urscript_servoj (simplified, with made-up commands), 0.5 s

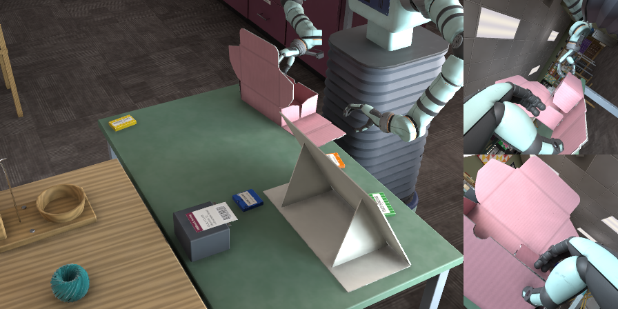R joints 19 46 -67 126 114 75 -109, 385 -103 871, 59 20 -78, 79 8 61, 32, tips 13 19 104, 18 61 105, 4 66 105. L joints 58 82 -117 100 24 68 -14, 337 281 866, 34 -60 -72, -21 70 -68, 47, tips 13 -10 105, 18 -69 105, 4 -70 105. Torso joints 288. Base. Camera 1421 1504 1901, -37 -71 -59, -88 47 0
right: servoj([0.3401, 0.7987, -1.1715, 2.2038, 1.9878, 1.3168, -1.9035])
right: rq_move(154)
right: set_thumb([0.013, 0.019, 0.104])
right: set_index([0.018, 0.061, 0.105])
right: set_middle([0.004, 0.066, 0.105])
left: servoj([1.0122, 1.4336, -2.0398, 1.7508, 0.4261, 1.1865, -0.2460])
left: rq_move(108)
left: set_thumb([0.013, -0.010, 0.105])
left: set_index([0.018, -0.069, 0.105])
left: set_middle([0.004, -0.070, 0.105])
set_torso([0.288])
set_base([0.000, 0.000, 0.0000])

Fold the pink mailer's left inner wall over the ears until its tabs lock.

right: servoj([0.3416, 0.7933, -1.1741, 2.1797, 1.9970, 1.3060, -1.8821])
right: rq_move(201)
right: set_thumb([0.013, 0.022, 0.103])
right: set_index([0.018, 0.058, 0.104])
right: set_middle([0.004, 0.061, 0.105])
left: servoj([0.6609, 1.0680, -1.9295, 1.2225, 0.4911, 1.6564, -0.4156])
left: rq_move(96)
left: set_thumb([0.013, -0.008, 0.105])
left: set_index([0.018, -0.071, 0.105])
set_torso([0.290])
set_base([0.000, 0.000, 0.0001])
